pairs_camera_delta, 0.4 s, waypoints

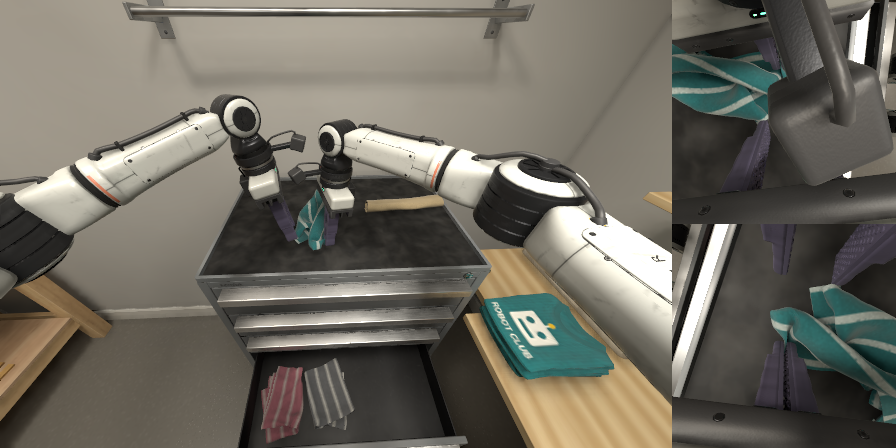R -17 40 583, -9 78 62, -30 -62 73, 3. L -110 12 534, 20 71 67, 26 62 -74, 36. Base. Head -3 40. Camera 1379, 0 -77 -64

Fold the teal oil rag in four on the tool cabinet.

R: position x=+16 y=-8 z=-12 rotation rx=+5.6 ry=+0.2 rz=+3.5 grip=+1 | L: position x=+6 y=+5 z=+5 rotation rx=-0.4 ry=-0.8 rz=+1.0 | base forward=+0 left=+0 turn_left=+0.0
